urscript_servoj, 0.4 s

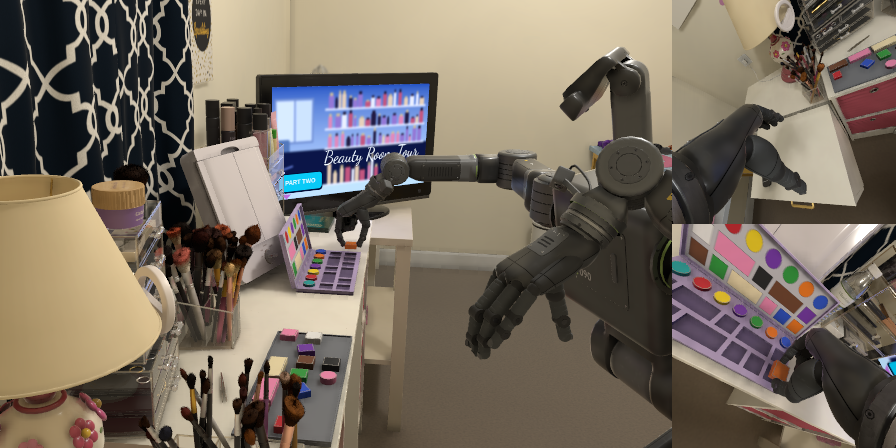R joints 104 108 -92 95 85 -52 9, 387 -646 45, 0 1 -100, 94 -33 0, 15, tips 15 26 124, 15 66 125, 7 44 64, -10 42 58, -22 41 52. L joints 114 74 -65 124 84 -94 48, 443 306 228, 0 0 -100, -100 0 0, 96, tips 15 12 123, 21 -106 124, 4 -106 125, -13 -107 122, -28 -104 102. Torso joints 145. Camera 837 956 568, -24 -93 -28, -97 24 3
servoj([1.8084, 1.8826, -1.6071, 1.6653, 1.4766, -0.9063, 0.1569]) # right
rq_move(216) # right
set_thumb([0.015, 0.026, 0.124]) # right
set_index([0.015, 0.066, 0.125]) # right
set_middle([0.007, 0.044, 0.064]) # right
set_ring([-0.010, 0.042, 0.058]) # right
set_little([-0.022, 0.041, 0.052]) # right
servoj([1.9961, 1.2968, -1.1413, 2.1653, 1.4742, -1.6342, 0.8399]) # left
rq_move(0) # left
set_thumb([0.015, 0.012, 0.123]) # left
set_index([0.021, -0.106, 0.124]) # left
set_middle([0.004, -0.106, 0.125]) # left
set_ring([-0.013, -0.107, 0.122]) # left
set_little([-0.028, -0.104, 0.102]) # left
set_torso([0.145])

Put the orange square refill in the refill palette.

servoj([1.7934, 1.8822, -1.6387, 1.6626, 1.4722, -0.8586, 0.1592]) # right
rq_move(255) # right
set_thumb([0.016, 0.033, 0.123]) # right
set_index([0.016, 0.059, 0.124]) # right
set_little([-0.021, 0.041, 0.052]) # right
